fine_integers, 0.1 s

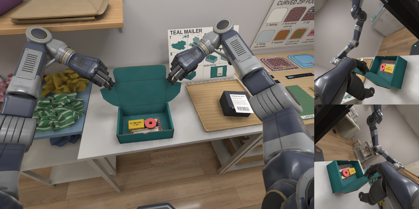R 568 -146 1031, 11 42 -90, -57 77 28, 48, tips 15 15 124, 24 78 125, 6 78 125, -10 40 66, -21 39 60. L 568 146 1033, 12 -42 -90, 57 77 -29, 48, tips 15 -15 125, 24 -78 126, 7 -78 125, -10 -41 66, -21 -39 59. Base. Head -7 49. Camera 113 -9 1411, 65 -8 -75, -12 -99 0
56796,-14565,103148,-8310,27282,5504,4777,1491,1537,12423,2382,7819,12524,613,7810,12529,-970,4015,6587,-2139,3883,5959,56777,14572,103253,8235,27280,-5540,4792,1488,-1528,12450,2381,-7817,12555,687,-7824,12524,-982,-4062,6570,-2134,-3867,5930,0,0,0,-1196,8487

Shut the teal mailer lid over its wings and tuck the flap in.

56619,-13425,101461,-7487,27485,5510,4817,1502,1466,12423,2387,7837,12525,612,7863,12502,-974,4007,6589,-2120,3886,5964,56540,13253,101566,7489,27489,-5534,4843,1460,-1511,12454,2378,-7821,12553,678,-7745,12526,-985,-4068,6580,-2111,-3860,5923,-1,3,0,-1174,8476
